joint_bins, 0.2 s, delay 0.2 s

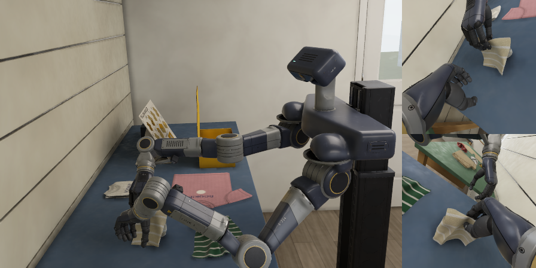R joints -29 91 94 39 -47 -93 -95, 623 32 102, 1 17 -99, 7 98 17, 1, tips 16 42 122, 21 58 125, 4 58 124, -12 55 122, -27 56 110. L joints 23 59 -24 68 52 -89 -35, 631 190 102, 6 -7 -100, -70 71 -9, 40, tips 14 -20 124, 21 -74 125, 4 -75 125, -13 -75 122, -28 -77 109. Torso joints 473. Base. Camera 403 1216 728, 2 -96 -29, -100 -1 -4

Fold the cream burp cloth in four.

134 124 128 124 131 128 124 0 128 128 128 128 128 128 128 128 128 128 128 128 128 128 128 128 128 128 128 128 128 128 107 128 128 128 128 128 128 128 128 128 128 128 128 128 128 128 128 128 128 128
